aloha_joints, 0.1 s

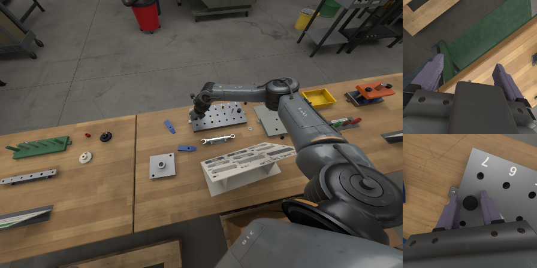R joints 70 47 -94 77 -51 -17 -66, 607 -342 49, 34 0 -94, -1 -100 0, 39. L joints -14 -3 32 132 15 -99 62, 314 474 120, 27 22 -94, 91 28 32, 94. Torso joints 465. Base. Head -41 63. Camera 207 -42 778, 34 -30 -89, -66 -75 0
[-0.244, -0.050, 0.567, 2.299, 0.268, -1.723, 1.085, 1.00, 1.230, 0.827, -1.633, 1.336, -0.884, -0.303, -1.150, 0.41, 0.465, 0.000, 0.000, 0.000, -0.722, 1.099]

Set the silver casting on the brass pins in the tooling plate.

[-0.244, -0.051, 0.567, 2.299, 0.268, -1.723, 1.085, 1.00, 1.283, 0.848, -1.644, 1.401, -0.933, -0.303, -1.106, 0.74, 0.465, 0.000, 0.000, 0.000, -0.720, 1.100]
